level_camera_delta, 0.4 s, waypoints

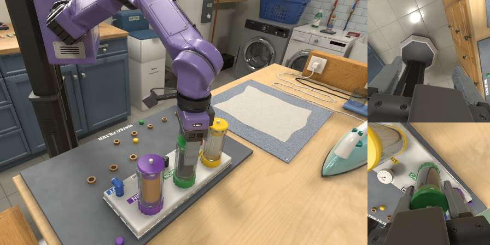R 40 364 419, 0 100 0, 19 0 -98, 55. L -61 262 1052, 0 100 0, 22 0 -98, 94. Base. Camera 509, 5 56 83, 100 -8 0

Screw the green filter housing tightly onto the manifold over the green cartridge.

R500500500500621501493 L500500500 B500500500
